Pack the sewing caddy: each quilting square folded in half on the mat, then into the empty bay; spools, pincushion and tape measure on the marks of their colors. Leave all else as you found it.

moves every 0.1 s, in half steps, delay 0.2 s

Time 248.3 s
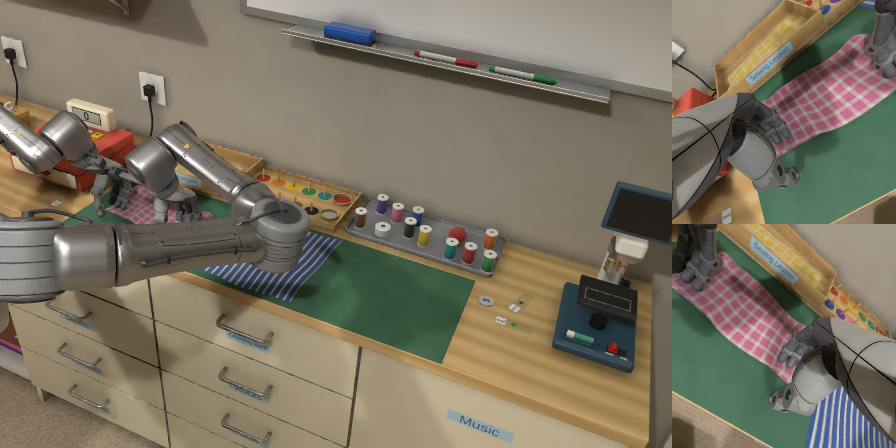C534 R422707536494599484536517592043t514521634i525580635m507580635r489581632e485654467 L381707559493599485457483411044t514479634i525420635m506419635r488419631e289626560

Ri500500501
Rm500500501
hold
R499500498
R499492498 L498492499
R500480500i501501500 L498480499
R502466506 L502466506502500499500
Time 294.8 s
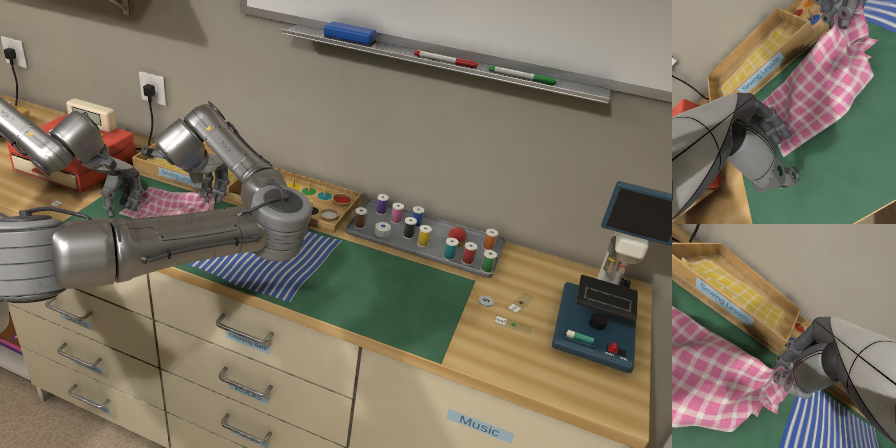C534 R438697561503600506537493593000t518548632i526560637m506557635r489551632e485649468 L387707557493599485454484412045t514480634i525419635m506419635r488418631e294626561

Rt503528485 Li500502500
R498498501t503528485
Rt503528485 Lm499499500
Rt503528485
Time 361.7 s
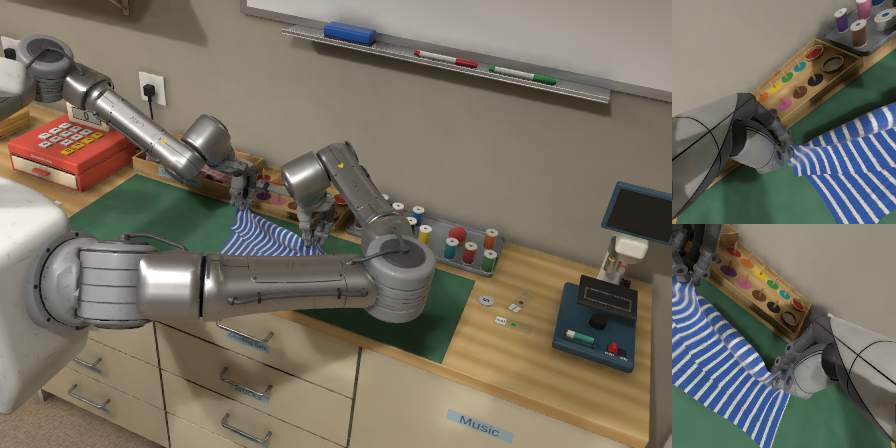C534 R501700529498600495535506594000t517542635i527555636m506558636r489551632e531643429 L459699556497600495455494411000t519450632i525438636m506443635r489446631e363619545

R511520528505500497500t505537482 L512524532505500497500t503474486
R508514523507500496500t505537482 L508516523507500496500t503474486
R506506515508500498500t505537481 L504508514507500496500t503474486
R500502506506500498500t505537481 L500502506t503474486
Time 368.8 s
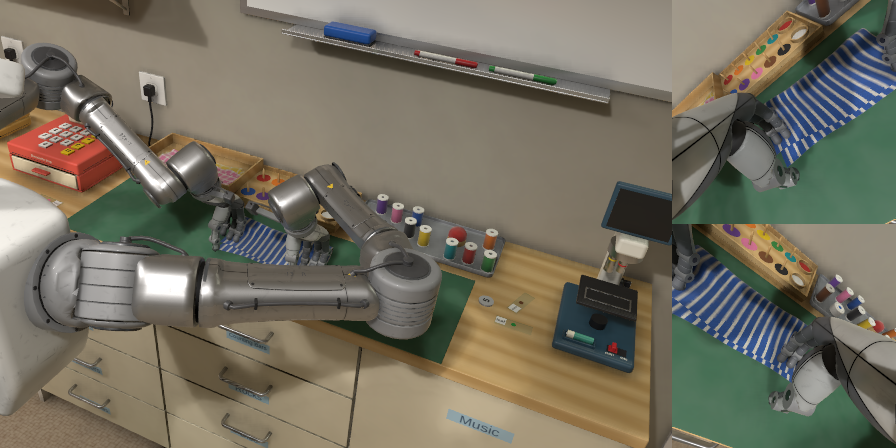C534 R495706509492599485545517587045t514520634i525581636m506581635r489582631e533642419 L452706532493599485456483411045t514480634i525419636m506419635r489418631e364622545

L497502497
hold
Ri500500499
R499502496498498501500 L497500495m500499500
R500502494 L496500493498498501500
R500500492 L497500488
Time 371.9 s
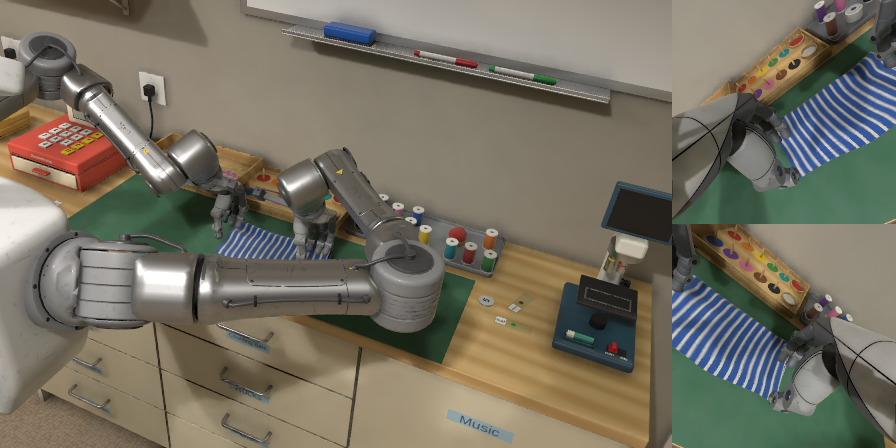C534 R500697516496600491539510592045t514520634i525581635m506581635r489582631e533638421 L455697535496600491458490410045t514480634i525419635m506419635r489418631e365617544

R517500551509498496500 L518502555509504496500e506508498
R516502545509498496500 L517502549507504494500
R511502534 L514500538
R506500523506500498500 L509500527505502497500
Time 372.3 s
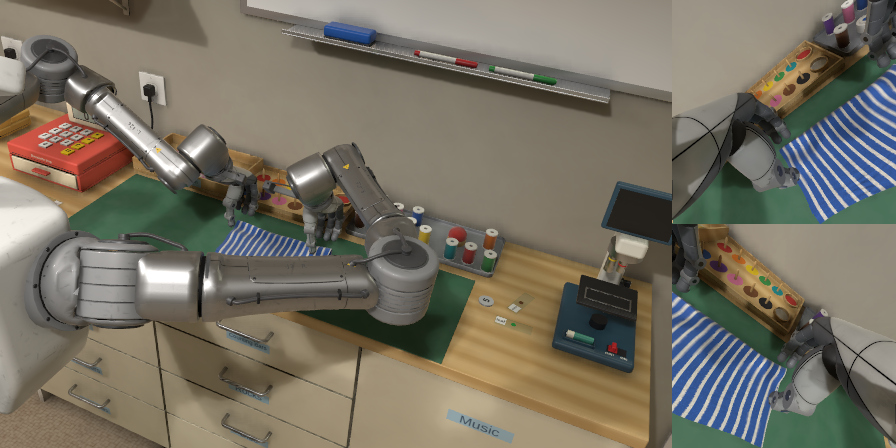C534 R505698528499600497537503593045t514520634i525581635m506581635r489582631e532642427 L460698548498600498455497411045t514480634i525419635m506419635r489418631e365618544

R503498512 L503500512
hold
hold
hold
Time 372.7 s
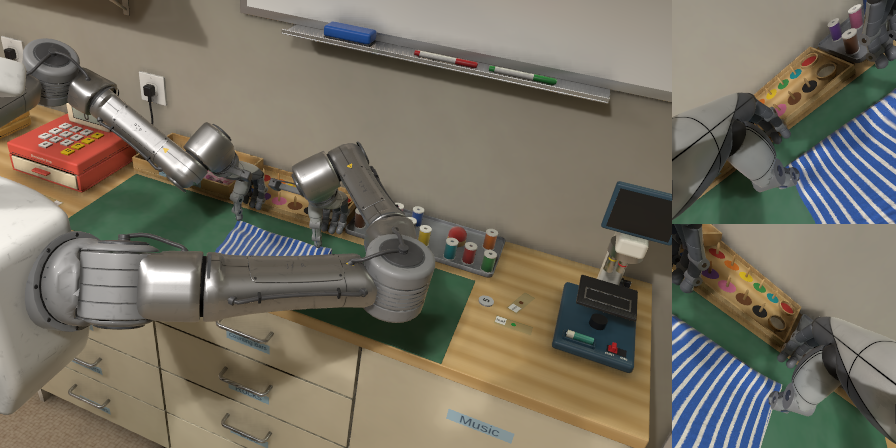C534 R506698533500600500537500593045t514520634i525581635m506581635r489582631e531643428 L463698553500600500453500411045t514480634i525419635m506419635r489418631e365619545

R496502499t500501500i500499500m500498500r500498500 L496502499t500498500i500501500m500501500r500501500
R496506499498498501500t501504500i500496500m500495500r500495500 L495506497498498501500t501495500i500504500m500504500r500505500
R496510499r500495500 L495510495
R496512499498498501500t501504500i500496500m500496500r500496500 L495512495498498501500t501496500i500504500m500504500r500504500
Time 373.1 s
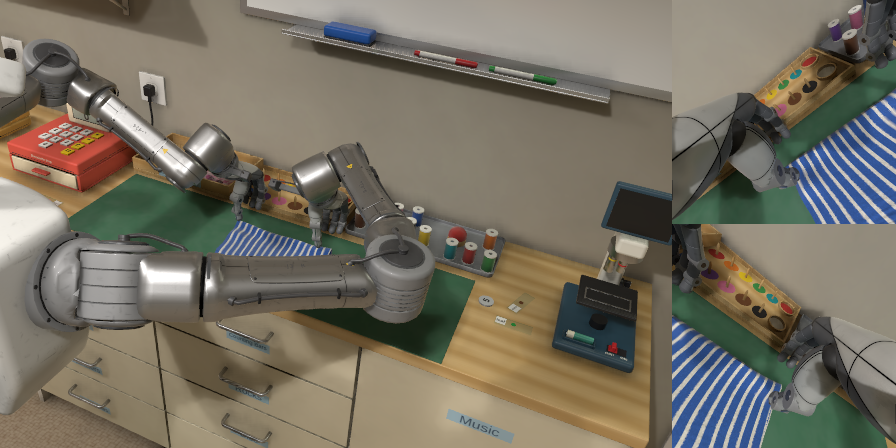C534 R506698533500600500537500593044t514520634i525581635m506580635r489581631e531643429 L462698553500600500454500411044t514479634i525419635m506419635r489419631e365620545

R493516498t500503500i500497500 L493516496i500501500m500500501r500502500
R493518498t500505500m500498500 L493518496t501489498i499505499m500502500
R496518499t500499500i500500501m500499500 L495518495t500499500i500501500m500502500
R498518499t500501500i500500501 L497518497t500495499i500503500
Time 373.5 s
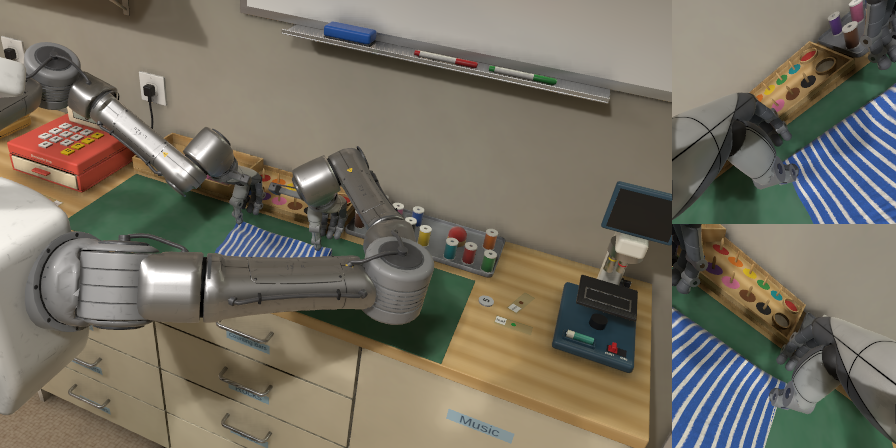C534 R506702532499600499536502593034t514525634i525576635m506576635r489576631e531645429 L461702552499600499455499411035t514474634i525424635m506423635r489424631e365623545

R498518499i500499500 L498518499t499505501i501498501
R498516499t500501500 L498516499i500499501
R498510499 L498512499500498500500
R498506499 L498508499
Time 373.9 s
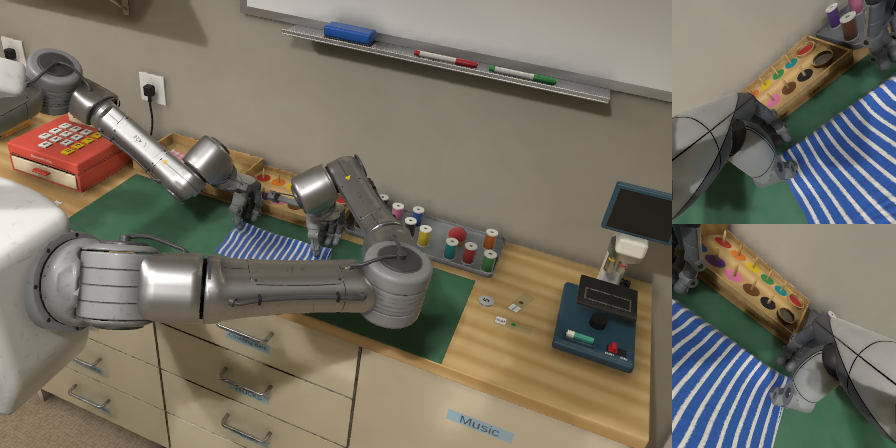C534 R505707532499600499536502593032t515526634i525575635m506575635r489576631e531647429 L461707552499600499455499411031t515473634i525425635m506425635r489424631e366626545

L498502499500500500500e504502499
Le502498499
R498498499
hold
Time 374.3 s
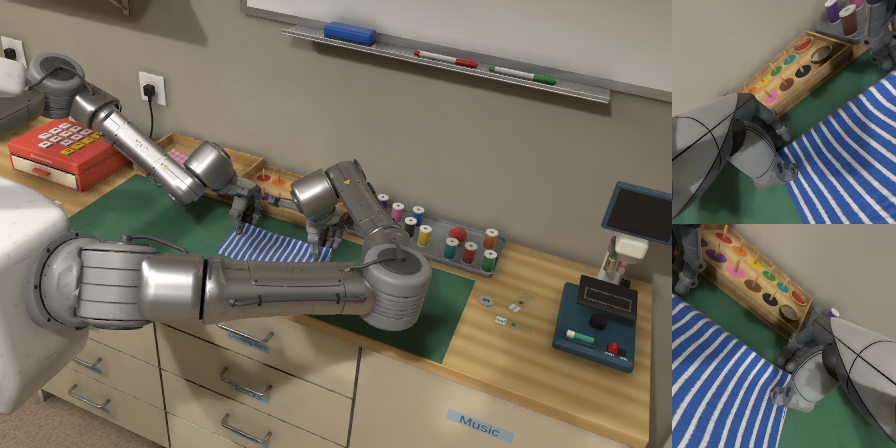C534 R505708532499600499536501593032t515526634i525575635m506575635r489576631e531647429 L461708551499600499455498411033t515474634i525425636m506425635r489424631e366626545

hold
Ri500499500m500498500r500498500 Lt500499500i500503499m500501500r500501500
Rt501504500i500495500m500495500r500495500 Lt501495500i500506499m500504500r500505500
Rt501507500i500492500r500495500 Lt501492500i500506500m500508500r500508500
Rt501509500i500496500m500495500r500495500 Lt501496500m500504500r500505500
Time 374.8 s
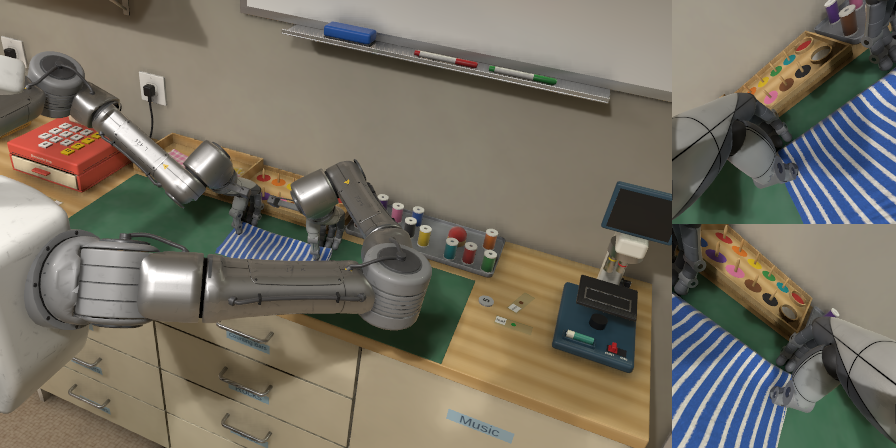C534 R505708532499600499536502593030t515527634i525573635m506573635r489574631e531647429 L461708551499600499455498411030t515473634i525427635m506426635r489426631e366626545

Rt500503500i500495500m500495500r500495500 Lt501496500i500504500m500504500r500505500
Rt500503500m500495500r500495500 Lt500497500i500504500m500504500r500503500
Rt500504499i500497499m500499499r500495500 Lr500503500
Rt502517495i499491497m500496498r500495500 Lt500495499i500503499m500501500r500504500
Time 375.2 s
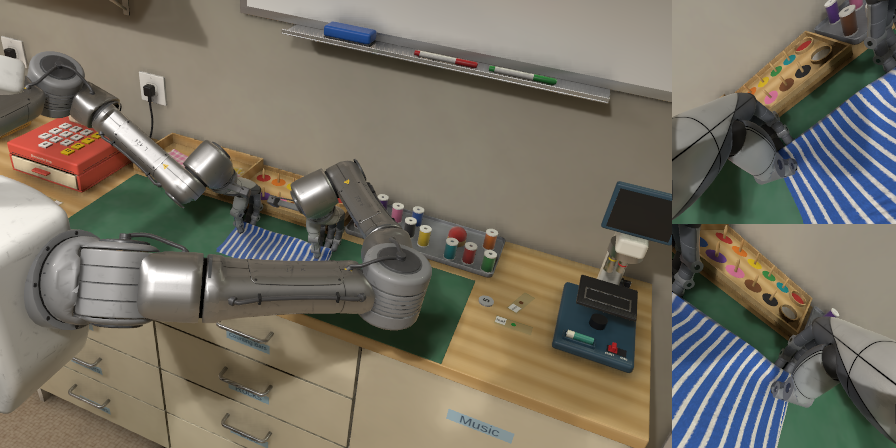C534 R505708532499600499536502593017t516533634i525567635m506566635r489567631e531647429 L461708551499600499455498411018t516467634i525433635m506432635r489433631e366626545

Rt503527490i498486495m500493497r500496500 Lt502483495i499510497m500504499r500506500
Rt502521492i498489496m500494498r500497500 Lt502476491i498514495m500506497
Rt500511496i499493498r500498500 Lt501484494i499509497m500505498
Rt500507497i500494498r500498500 Lt500493498i499505499r500502500
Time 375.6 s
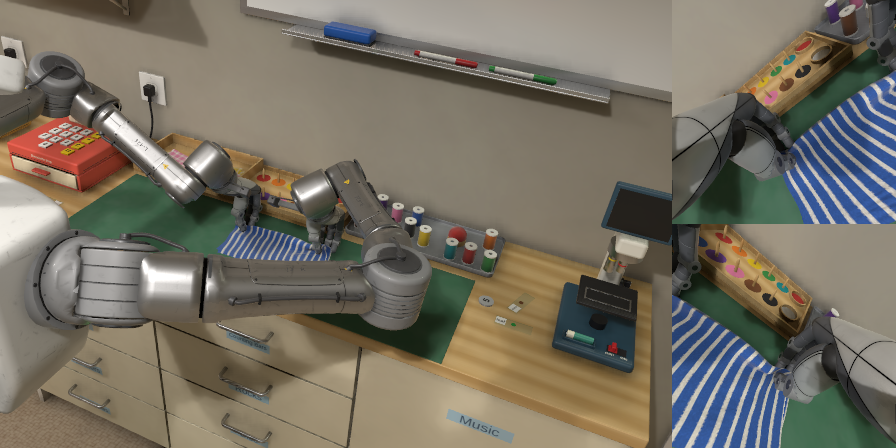C534 R505708532499600499536501593000t518546631i524561634m506563634r489562631e531647429 L461708551499600499455498411000t518455631i524440634m506438634r489439631e366626545

Rt499504499i500495499m500498500 Lt499497499i500503499m500501500
Rt499501500i500497499m500499500r500498500 Lt499500500i500502500m500500501r500502500
Rt499498501i500498500m500500501 Lt499502501i500501500
Rt499497501i500499500 Lt499503501
Rt499496502i500500501r500499500 Lt499503501i500499500r500501500
Rt499496501 Lt499503501
Rt499497501i500501500r500499500 Lt499503501i500499501
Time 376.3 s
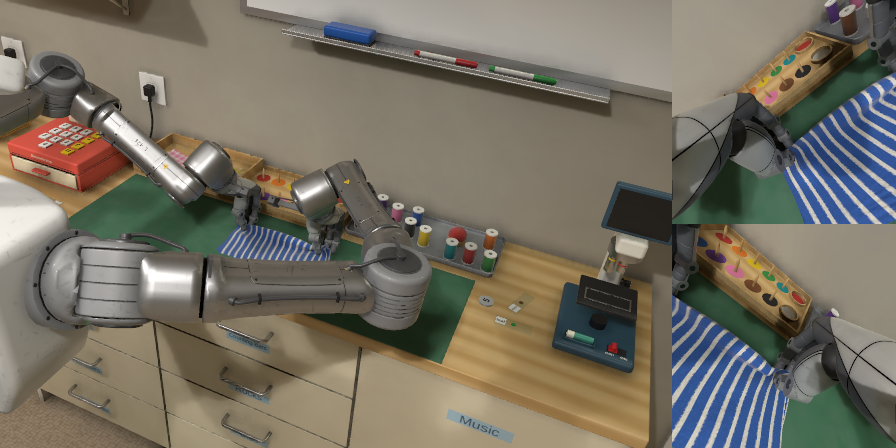C534 R505708532499600499536501593003t517542633i525561635m506563635r489559632e531647429 L461708552499600499455498411003t517458633i524440634m507438635r489442631e366626545

Rr500499500 Lt499506501i501495501m500497500r500492500
Rt499498501 Lm500497501
hold
Lr500498500
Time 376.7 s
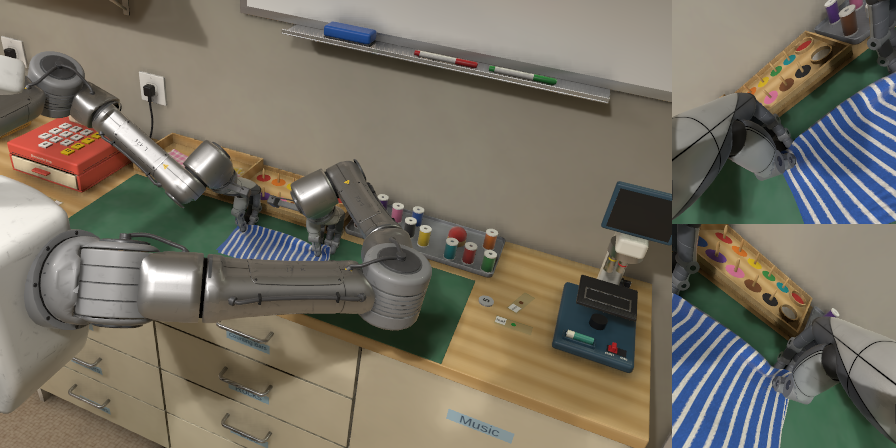C534 R505708532499600499536501593006t517540633i525562635m506563635r489558632e531647429 L461708551499600499455498411011t516463634i525436635m507436635r489436631e366626545

Ri500500501
Rt500503499i500498500m500499500 Lt500498501i500502501m500503500r500502500
Rt501514495i499492497m500496499 Lt501496501i500504501m500505500r500505500
Rt503526489i498485494m500492497r500499500 Li500505500m500506500
Rt503529486i497484493m500491496 Lt501494500i500508499m500506500r500505500
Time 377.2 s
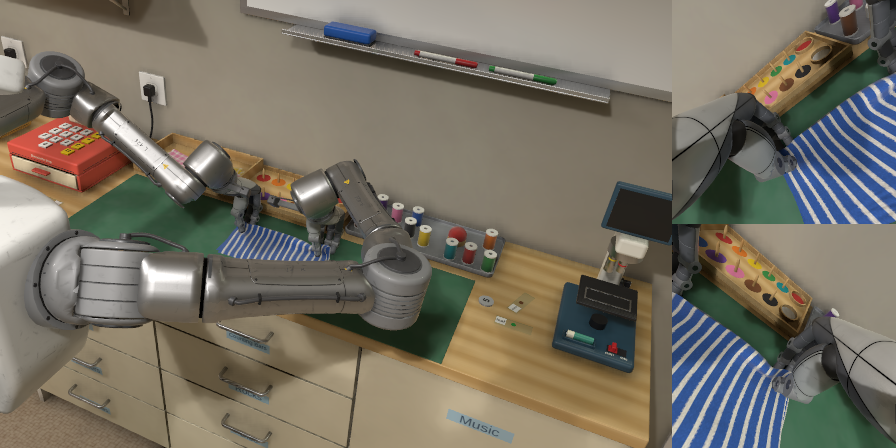C534 R505708532499600499536501593002t517542633i525560634m506561635r489558631e531647429 L461708552499600499455498411010t516463635i525436636m507437636r489436631e366626545

Rt503528486 Lt501494500i500507500m500506500r500505500
Rt503528486i497483493 Lt501494500i500506500m500506500r500505500
Rt503527486m499492496r500499500 Lt501493499i499507498m500507499r500505500
Rt503527486i498482492m499491496 Lt502491499i499507498r500505500
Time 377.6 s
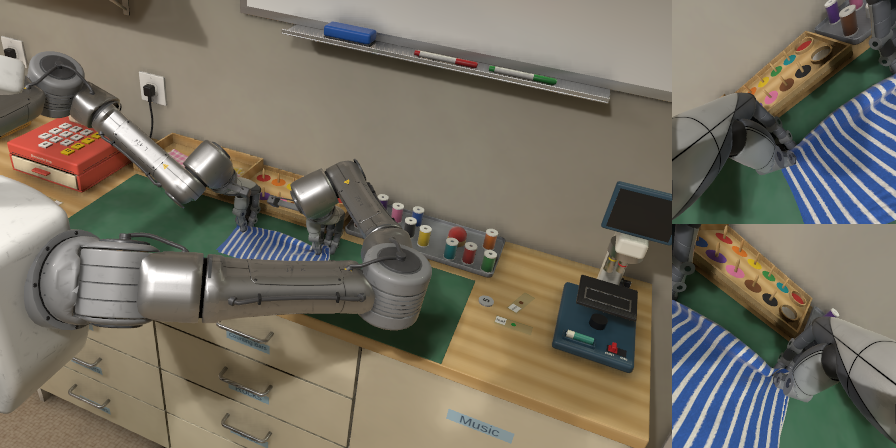C534 R505708532499600499536501593000t518546632i524560635m507560634r489557631e531647429 L461708552499600499455498411000t517459636i526443637m507443637r489443631e366626545

Rt503527486r500499500 Lt502485495i498509497m499506497r500505500
Rt503527487i497482492 Lt504472489i495516494m499509495
Rt503528486r500499500 Lt505459480i493523489m499514492
Rt503528486 Lt506459480i493524489
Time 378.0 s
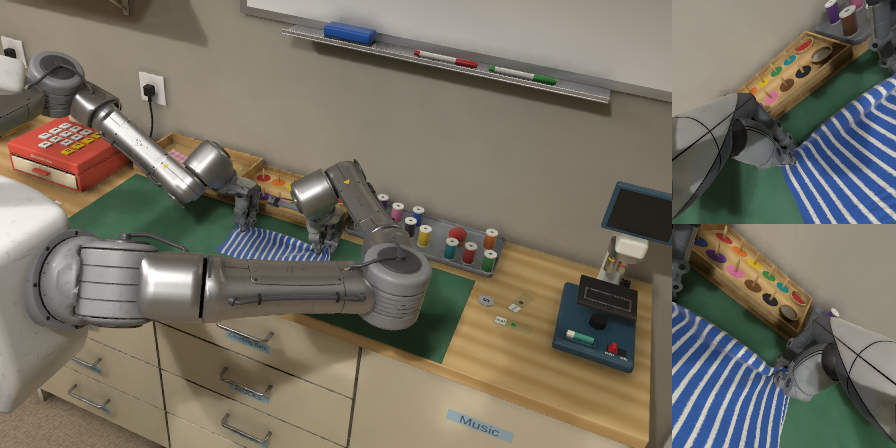C534 R505708532499600499536501593000t518546632i526560635m506560634r489556632e531647429 L461707552499600499455498411000t517459636i526444636m507444637r489448631e366626545

Rt503527486i494482492 Lt505459480
Rt503526487m500491496r500499500 Lt505460480
Rt503526487i495481492 Lt505459480
Rt502525487i498479491 Lt505460480
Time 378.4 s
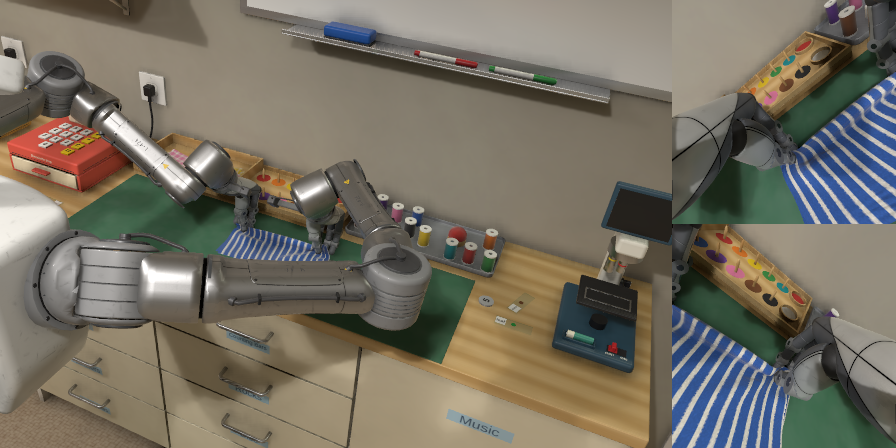C534 R505708532499600499536501593000t519549631i523562636m506558634r489555632e531647429 L461708551499600499455498411000t517457636i527446636m510445637r489449631e366626545

Rt502525487 Lt505460480
Rt502525487 Lt505460480m496514493
Rt502525487 Lt505460480
Rt502525487 Lt505460480
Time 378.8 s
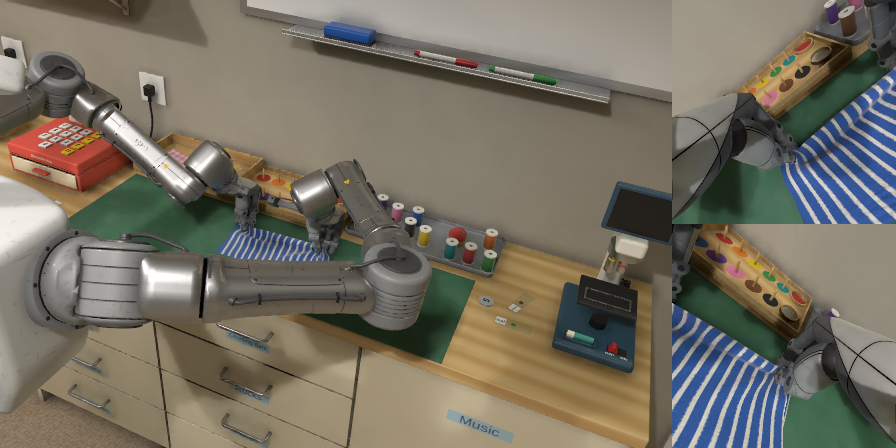C534 R505708532499600499536501593000t519549631i523562636m506558634r489555632e531647429 L461708551499600499455498411000t517457636i527446636m510444637r489449631e367626545

Rt502525487 Lt505460480
Rt502525487 Lt505460480
Rt502525487 Lt505460480
R499496498t502525487m500492496 L496498499t505460480
R499490498t502525487 L496492499t505460480
R497482497502498499500t502525487i499477490 L496482499502502499500t505460480
R497470495503496497500t502525487 L495470497503502497500t505460480
R496460493505496497500t502525487 L494462493505502497500t505460480
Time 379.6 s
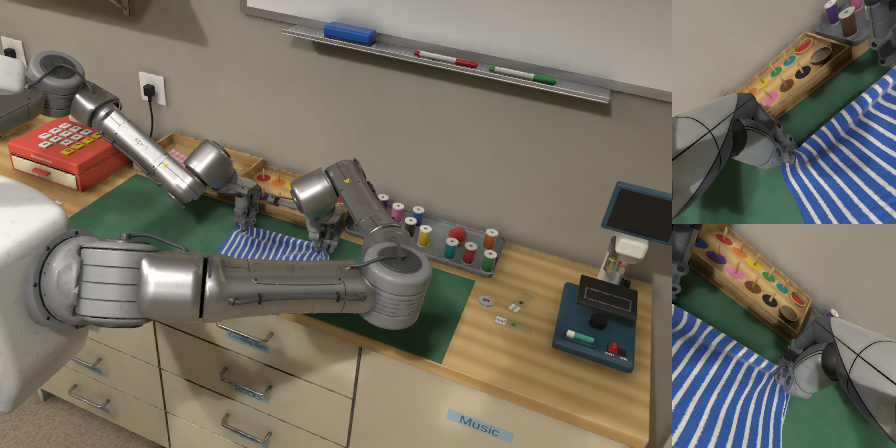C534 R505706532499600499535501594000t519549631i521563636m507558634r489555632e531646429 L461706551499600499455499411000t517457636i527446636m510444637r489449631e366625545

R494456493505498497500t503525486m500493497 L496458493507502496500t505460480
R494458493506498498500t503525486 L496458493507504496500t505460480
R494460491508498498500t503525486 L492460492507504496500t505460480e492476500
R494462491509498496500t503525487 L492462492509502496500t505460480e492478500
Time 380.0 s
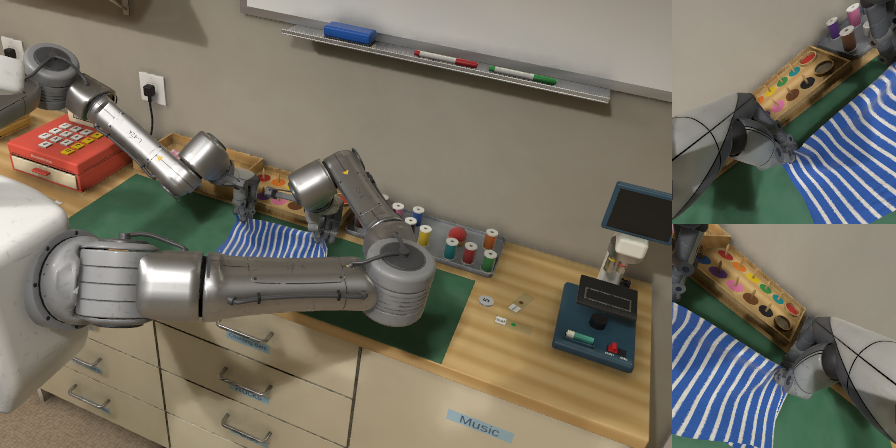C534 R504697531501600504533496594000t519549632i518563636m506556634r489555632e532642426 L461697550503600504453505412000t517456636i527446636m510444637r489449631e364621545

R494470491509498496500t503525487 L494470491507502496500t505460480e498484499
R496480493506500498500t503525487 L494480493505500497500t505460480
R497490497t503525486 Lt505460480
R498496499502500499500t503525486 Lt505460480
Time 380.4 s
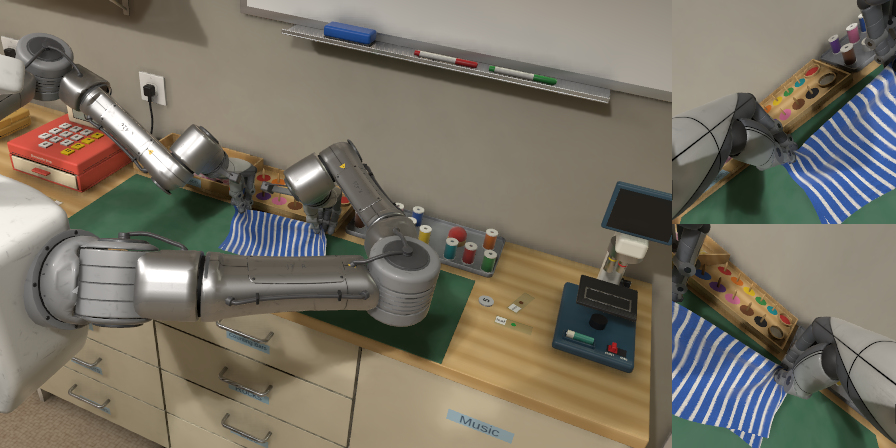C534 R504692530503600509532490594000t519549632i518563636m506556634r489555632e533639423 L460692549505599509453510413000t517456636i527446636m510444637r489449631e363617545

Rt503525486 Lt505460480
R498498499t503525487 Lt505460480
Rt503525487 Lt505460480
Rt503525487 Lt505460480
Rt503525486 Lt505460480
Rt503525486r500499500 Lt505460480
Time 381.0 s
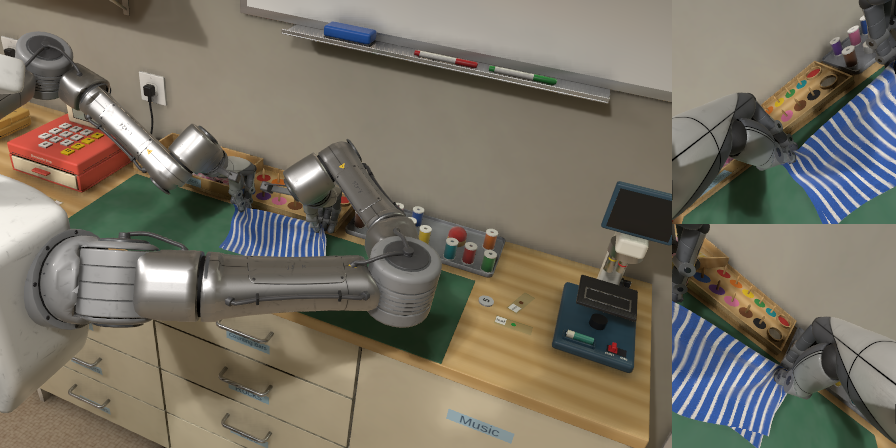C534 R504692530503599510532489594000t519549632i518563636m506556634r489554632e533639423 L460692549505599509453510412000t517456636i527446636m510444637r489449631e363617545

Rt503525486 Lt505460480
Rt503525486 Lt505460480
Rt503525487 Lt505460480
Rt503525487 Lt505460480
R498494499t503525486 L496492499t505460480
R495482497502500499500t503525486 L495482497504502499500t505460480
R493466496506498498500t503525486 L491466496507502496500t505460480
R486450495509498496500t503525487 L484450496509502496500t505460480
R479438499513498495500t503525487 L477440500511502495500t505460480
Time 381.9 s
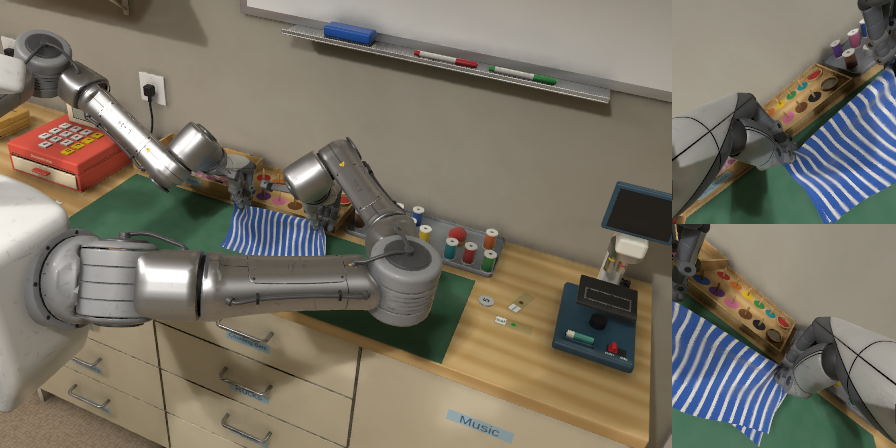C534 R503687530504599513531486594000t519549631i518563636m506556634r489554632e533638422 L459687549507599512452514413000t517456636i527446636m510444637r489449631e361615545

R470436506513498495500t503525486 L469438506513502493500t505460480e467462500
R460440512514498496500t503525486 L460442514511502493500t505460480
R450450523512500497500t503525486 L450452523509500496500t505460480
R444462533510500497500t503525486 L443462533509500496500t505460480
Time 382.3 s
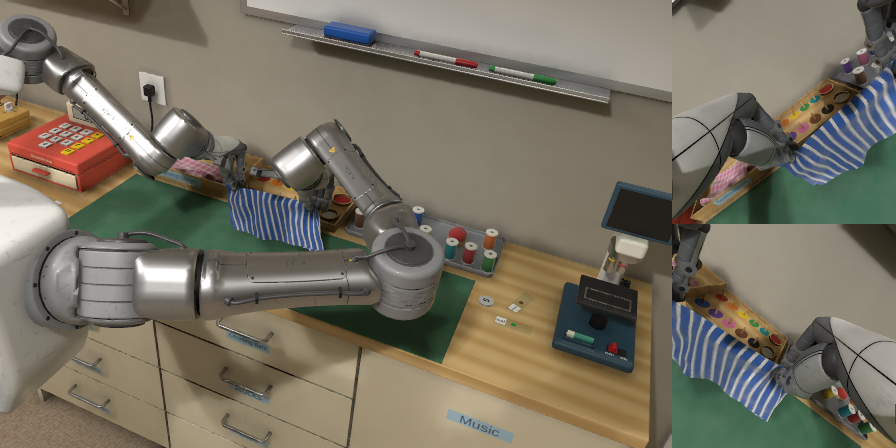C534 R497676531507597522529477593000t519549632i518563636m506556634r489554632e533634423 L454676550512597520452523415000t517456636i527446636m510444637r489449631e353607546

R440470538507500496500t503525487 L440470538507500496500t505460480
R438476541507500496500t503525487 L438478541505500497500t505460480e433490505
R438482541506500498500t503525487 L436484541505500497500t505460480
R438486541506500498500t503525486 L439486543505500497500t505460480
